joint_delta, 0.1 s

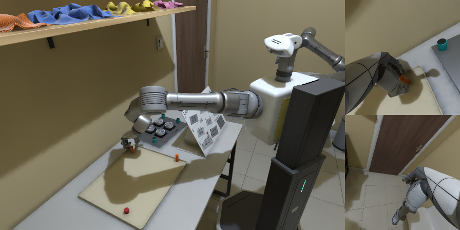R joints -15 85 52 128 90 -91 31, 427 -521 362, 0 0 -100, 100 0 0, 104, tips 9 -10 133, 25 112 135, 7 113 135, -11 113 131. L joints 73 103 -107 98 -123 37 -98, 474 646 43, 0 0 -100, -71 -71 0, 34, tips 14 -26 134, 25 -76 135, 7 -76 135, -11 -43 71. Torso joints 665. Base. Camera -539 856 819, 78 -38 -49, -46 -89 -5

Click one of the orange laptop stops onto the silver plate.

L494494500499488497514501t500500500i500500500m500500500r500500500 B500500500
